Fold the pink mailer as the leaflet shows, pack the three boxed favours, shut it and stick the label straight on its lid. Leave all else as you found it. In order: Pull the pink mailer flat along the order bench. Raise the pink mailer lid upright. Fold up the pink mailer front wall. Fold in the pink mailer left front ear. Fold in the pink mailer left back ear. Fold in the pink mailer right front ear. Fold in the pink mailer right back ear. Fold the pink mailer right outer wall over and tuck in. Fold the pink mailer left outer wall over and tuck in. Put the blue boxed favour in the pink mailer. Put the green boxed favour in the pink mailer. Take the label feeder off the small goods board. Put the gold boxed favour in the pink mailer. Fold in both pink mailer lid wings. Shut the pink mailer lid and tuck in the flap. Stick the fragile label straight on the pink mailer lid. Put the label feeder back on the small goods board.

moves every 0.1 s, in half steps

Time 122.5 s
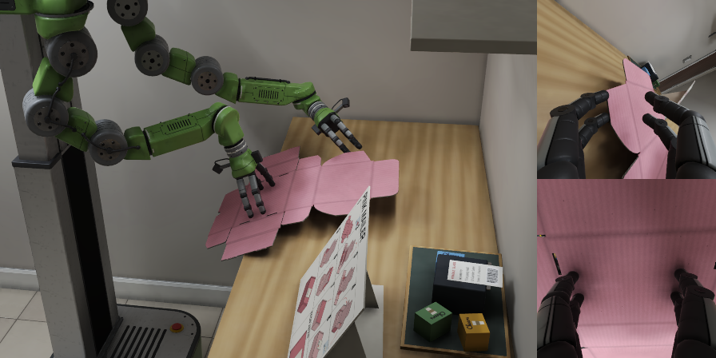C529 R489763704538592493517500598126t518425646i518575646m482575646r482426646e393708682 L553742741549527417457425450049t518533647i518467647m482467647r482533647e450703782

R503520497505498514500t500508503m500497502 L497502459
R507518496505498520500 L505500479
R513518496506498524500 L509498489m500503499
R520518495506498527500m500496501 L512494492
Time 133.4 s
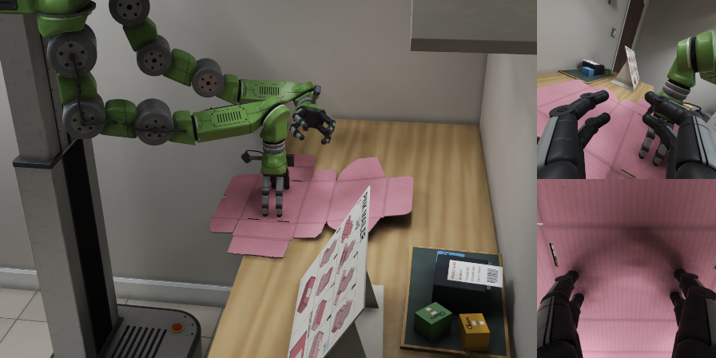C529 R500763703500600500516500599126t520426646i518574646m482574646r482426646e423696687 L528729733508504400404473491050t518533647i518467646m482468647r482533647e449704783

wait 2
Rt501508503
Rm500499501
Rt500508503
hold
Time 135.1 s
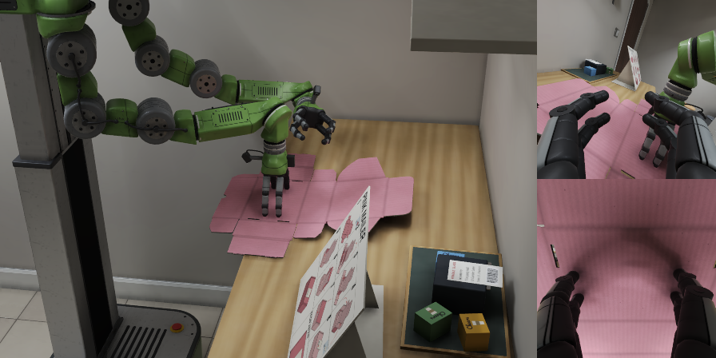C529 R500763703500600500517500599126t519426647i518574647m482575647r482426646e424695687 L528729733510505401405471489049t518533647i518467646m482468647r482533647e448705783

L556510486513456537500
Rr500500501 L558512486513454537500
Ri500492503m500498501 L558510486513452537500
R489520497 L558512486513452537500
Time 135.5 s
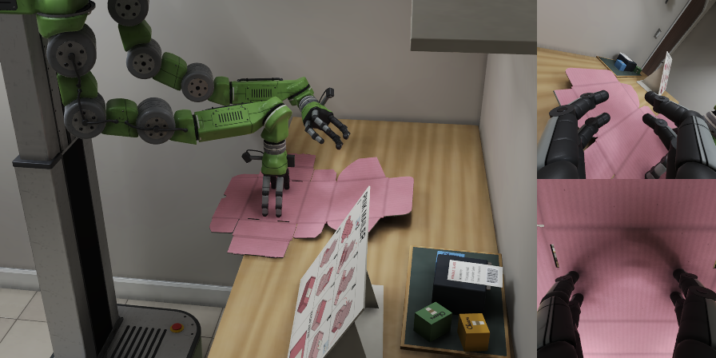C529 R500763703500600500517500599126t519426646i518573646m482574646r482425647e424695687 L542732731538522410426449456049t518533647i518467646m482468647r482533647e442707779

L560510485514452539500
Rr500501500 L561510483513452540500
Ri500493503 L563510485512452539500
L563512485513452537500
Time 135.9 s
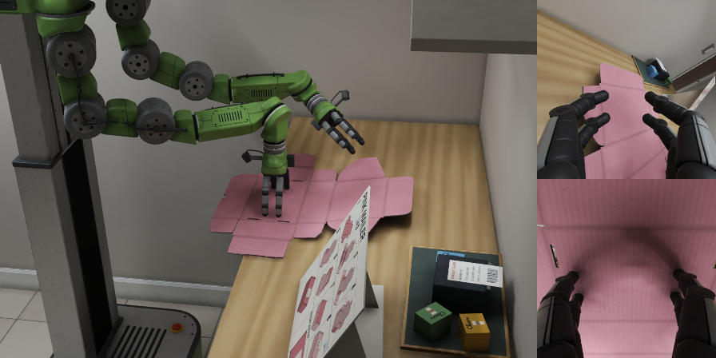C529 R500763703500600500517500599126t519426646i518573647m482574646r482425647e424695687 L555735728556542429461438432049t518533647i518467646m482468647r482533647e443703774

Rm500497502 L561512483514454539500
L556516486513458534500
Rr500502501 L537532495509472522500
Rr500502500 L515554505
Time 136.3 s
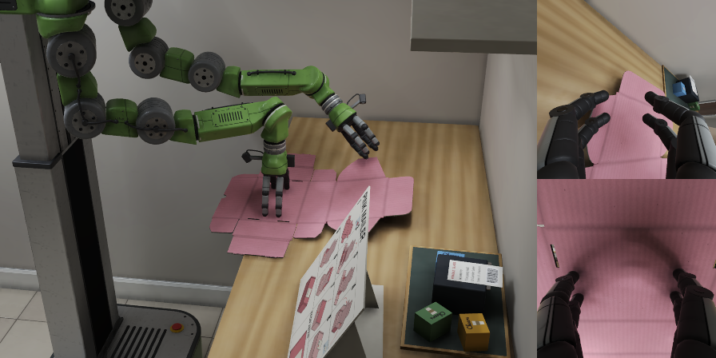C529 R500763703500600500517500599126t519426647i518573647m482574647r482426647e424695687 L567740727561560449495438421049t518533647i518467646m482468647r482533647e452694768

L502564511
Rm500497501 L501562513
L501556513
Ri500494502r500502501 L500550511m500499500
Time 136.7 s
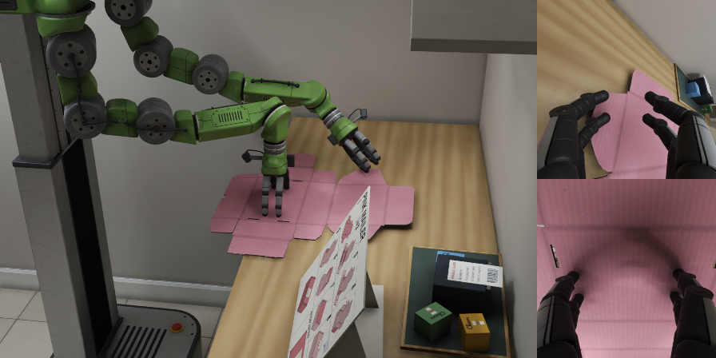C529 R500763703500600500517500599126t518426647i518573647m482574647r482426646e424695687 L567752730561561450496439421049t518533647i518467646m482468647r482533647e454697769

L500532506
hold
Lm500497500
Lm500496501
Lm500495501
Rm500497501r500502502
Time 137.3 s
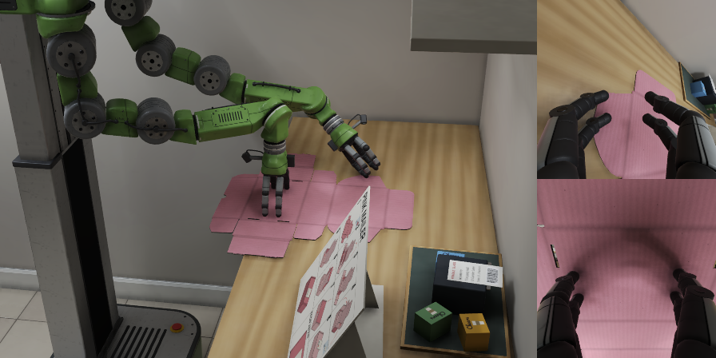C529 R500763703500600500517500599126t518426647i518574647m482574647r482426646e424695687 L568756730561561450496439421049t518533647i518467646m482470646r482533647e455697769

Lm500494501
hold
Rt500506503i500495502 Lm500493501
hold
Lm500492501
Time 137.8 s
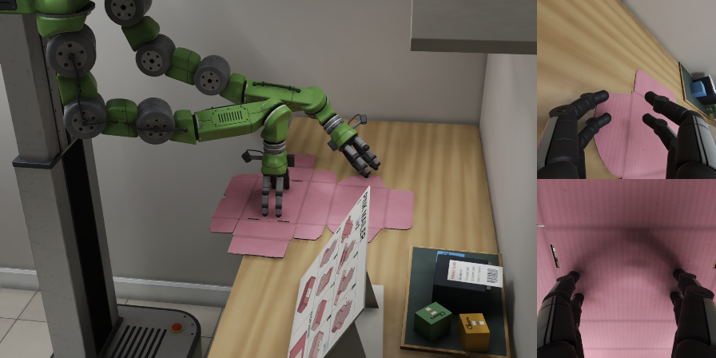C529 R500763703500600500517500599126t518426647i518574647m482574647r482426647e424695687 L568756730561561450496439421049t518533647i518467646m482470646r482533647e455697769

Rt500506502r500503500
Lm500492501
Lm500491501
Rt500505502m500496501 L497502500
Lm500491501
Rt501504501r500502501 Lm500491501
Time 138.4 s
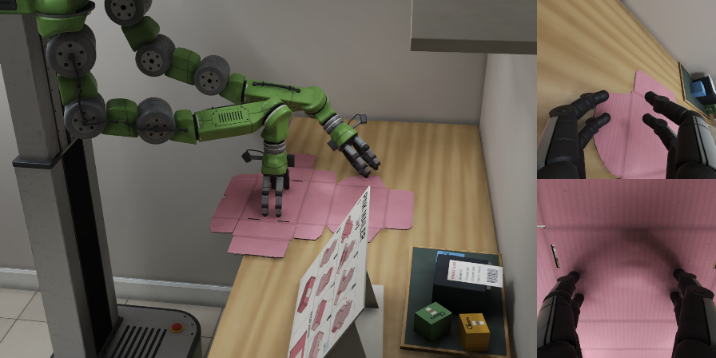C529 R500763703500600500517500599126t518426647i518574647m482574646r482426646e424695687 L568756730561561450496439421049t518533647i518467646m482469646r482533647e455697769

Lm500491501
hold
L499500501m500490501
L501482510
L502460520
L505444526
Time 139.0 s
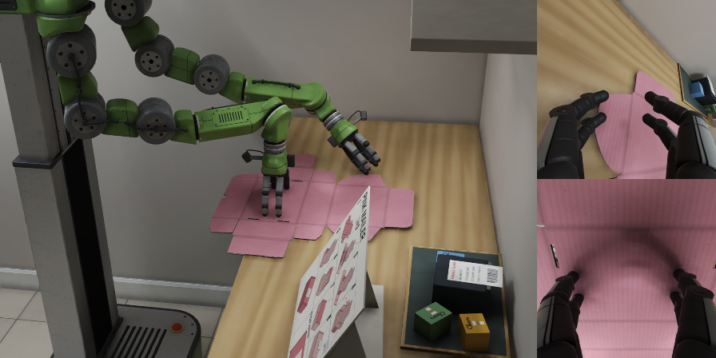C529 R500763703500600500517500599126t518426647i518574647m482574646r482426646e424695687 L568752733561561450497439421049t518533647i518467646m482461647r482533647e454697770

L504446524m500503500
L502466514m500507499
Rr500503502 L501486504m500507499
hold
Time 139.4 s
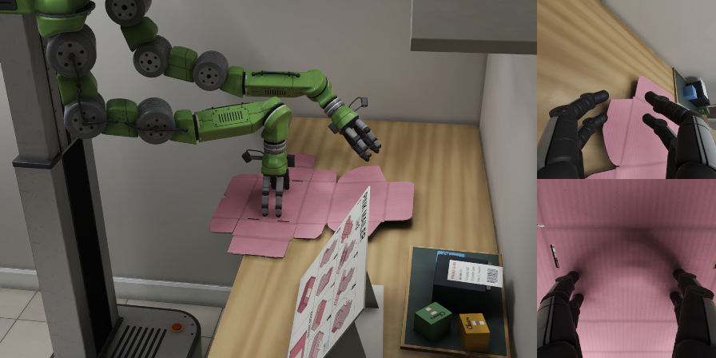C529 R500763703500600500517500599126t518426647i518574647m482574646r482426646e424695687 L569745736561561450496439421049t518533647i518467646m482464647r482533647e454695772

Lm500502500
Ri500496502
Rt501504502i500496501m500497502 Lm500501500
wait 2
R470522501 L481488532483512494500
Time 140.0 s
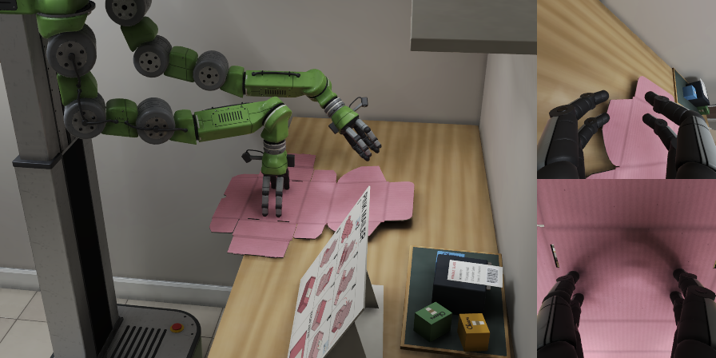C529 R500763703500600500517500599126t518426647i518573646m482574647r482426647e424695687 L568745736561561449496438422049t518533647i518467646m482467647r482533647e454695772

R452520504r500504501 L461476567468526486500
R442522505503500500500t501504501 L452468586458534479500
R445522505502500496500 L452466583457536477500
R459522503500502489500m500497501r500504501 L450476564455536479500
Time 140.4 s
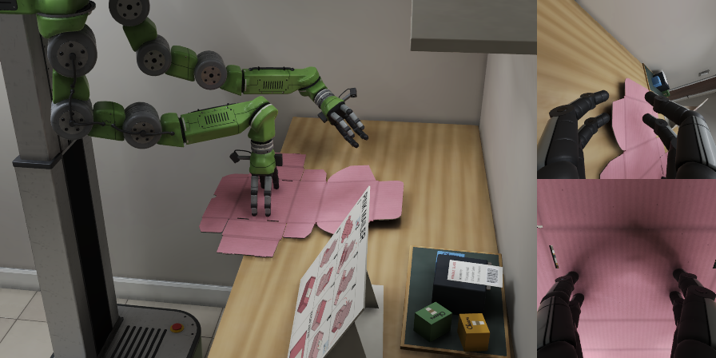C529 R493763704503600500516500599126t518425646i518573646m482574647r482426647e416698686 L560739750554538425474423442049t518533647i518467646m482467647r482533647e452699784

R476522501498502480500 L451488541457534480500
R484522498496500476500i500497502 L458494523465526483500
R484522498498500474500 L471494513475518488500
R484524498497500473500 L483496505487512493500
